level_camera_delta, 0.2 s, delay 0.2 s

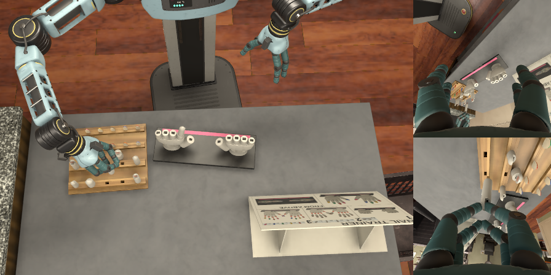R -285 1261 399, 50 86 -10, -4 14 99, 0, tips 18 -7 130, 19 9 130, -19 4 130, -19 -5 130. L 167 1169 686, -19 96 -18, 71 0 -71, 112, tips 19 66 131, 19 -66 131, -19 -66 131, -19 66 131. Base. Camera 1445, 0 93 36, 100 0 0

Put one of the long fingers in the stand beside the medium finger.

R606454563501516503500t500527482i500461469m500463468r500536469 L501500501500500500500 B500500500
